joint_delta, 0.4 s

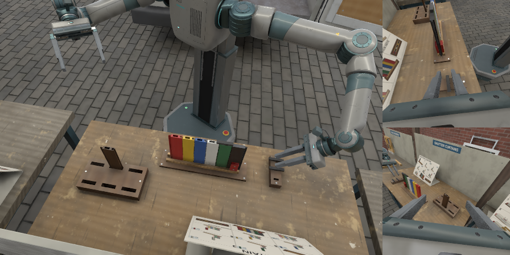R joints 62 40 -37 116 -97 66 -3, 637 -75 395, 40 79 -46, 90 -43 4, 128. L joints 76 106 -105 85 144 -65 75, 337 654 107, 33 -59 -74, -87 -49 0, 32. Torso joints 731. Base. Camera 947 687 955, -48 -38 -79, -64 77 1

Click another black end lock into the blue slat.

R500501500501500500500500 L496475442469537530442500 B500500500
